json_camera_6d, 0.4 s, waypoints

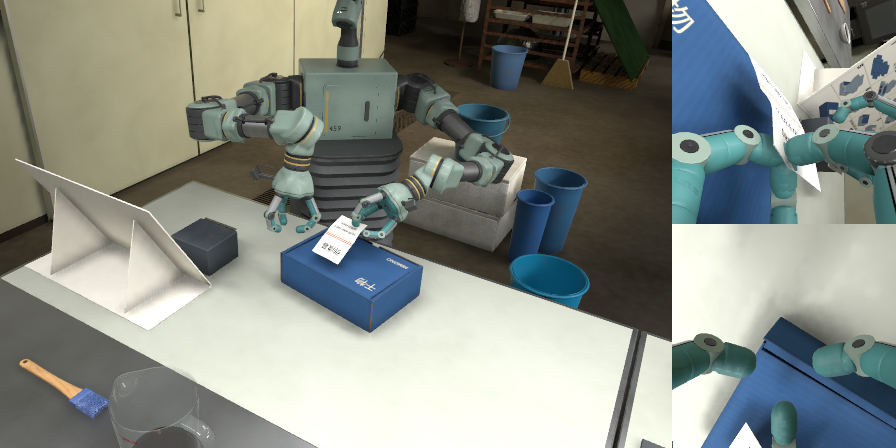R -114 13 1336, -17 92 35, 64 -16 75, 41, tips 0 -28 132, 25 14 133, -25 14 133. L 41 9 1314, -82 54 -19, -26 -65 -72, 0, tips 0 9 133, 6 -3 133, -7 -4 133. Base. Camera 803, 4 -87 -49
{"right": {"position": [-0.114, 0.013, 1.336], "rotation": [-0.751, -0.350, 0.559, 0.637, -0.163, 0.753], "gripper": 0.041, "thumb": [0.000, -0.028, 0.132], "index": [0.025, 0.014, 0.133], "middle": [-0.025, 0.014, 0.133]}, "left": {"position": [0.041, 0.009, 1.314], "rotation": [0.505, 0.544, -0.670, -0.257, -0.646, -0.719], "gripper": 0.000, "thumb": [0.000, 0.009, 0.133], "index": [0.006, -0.003, 0.133], "middle": [-0.007, -0.004, 0.133]}, "base": [0.000, 0.000, 0.000]}

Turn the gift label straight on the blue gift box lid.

{"right": {"position": [-0.049, 0.051, 1.296], "rotation": [-0.756, -0.347, 0.554, 0.632, -0.168, 0.757], "gripper": 0.041, "thumb": [0.000, -0.029, 0.132], "index": [0.025, 0.015, 0.133], "middle": [-0.025, 0.015, 0.133]}, "left": {"position": [0.049, 0.038, 1.336], "rotation": [0.494, 0.526, -0.692, -0.281, -0.657, -0.700], "gripper": 0.000, "thumb": [0.000, 0.005, 0.130], "index": [-0.005, 0.002, 0.123], "middle": [0.002, 0.001, 0.125]}, "base": [0.000, 0.000, 0.000]}
